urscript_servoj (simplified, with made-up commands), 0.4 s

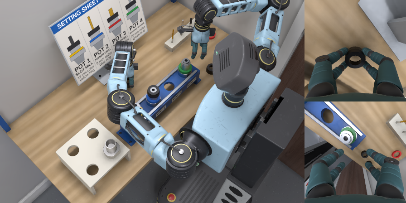R joints 113 75 -90 137 110 -100 117, 321 -239 222, 0 1 -100, 59 -80 -1, 51, tips 19 -34 131, 19 34 131, -19 33 131, -19 -34 131. L joints 87 -2 -102 55 -85 78 7, 534 -33 37, 0 0 -100, 65 -76 0, 30, tips 19 23 130, 19 -23 131, -19 -23 131, -19 24 131. Torso joints 632. Base. Camera -91 585 1301, 32 -41 -86, -78 -62 0
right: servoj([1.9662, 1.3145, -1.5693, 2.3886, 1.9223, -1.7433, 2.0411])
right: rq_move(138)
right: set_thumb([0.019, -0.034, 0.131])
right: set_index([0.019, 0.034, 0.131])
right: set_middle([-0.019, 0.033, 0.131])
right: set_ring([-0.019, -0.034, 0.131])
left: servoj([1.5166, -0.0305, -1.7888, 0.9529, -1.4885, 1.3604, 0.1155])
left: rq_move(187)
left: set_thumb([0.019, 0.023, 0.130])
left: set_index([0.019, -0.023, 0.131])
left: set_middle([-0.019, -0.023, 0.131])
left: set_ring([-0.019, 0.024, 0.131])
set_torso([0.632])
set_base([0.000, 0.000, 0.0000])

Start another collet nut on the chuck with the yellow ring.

right: servoj([1.8783, 1.7895, -1.6274, 2.5159, 1.7327, -1.7676, 0.8528])
right: rq_move(137)
right: set_thumb([0.018, -0.034, 0.131])
right: set_index([0.019, 0.033, 0.131])
right: set_middle([-0.019, 0.034, 0.131])
right: set_ring([-0.019, -0.035, 0.131])
left: servoj([1.7130, 0.1477, -1.7195, 1.2664, -1.4018, 1.4884, 0.9092])
left: rq_move(220)
left: set_thumb([0.018, 0.013, 0.128])
left: set_index([0.019, -0.008, 0.126])
left: set_middle([-0.019, -0.007, 0.126])
left: set_ring([-0.019, 0.007, 0.126])
set_base([0.000, 0.000, 0.0003])
